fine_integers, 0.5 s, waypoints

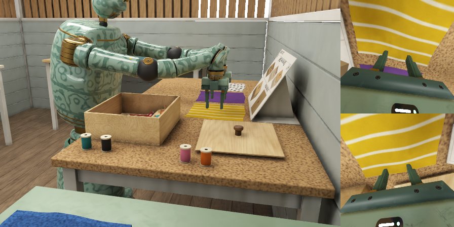R 666 -84 851, 1 -1 -100, 100 0 1, 50. L 666 96 850, 0 0 -100, -100 0 0, 50. Base. Camera 793 -1373 1202, -23 93 -29, 97 24 0
66626,-8439,85098,22125,22114,14,4986,66605,9582,85018,-22147,22247,-24,4978,0,0,0

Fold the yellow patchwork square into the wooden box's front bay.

66875,-8434,81300,22043,22200,10,4986,66919,9369,81221,-22212,22182,-12,4978,1,10,-1
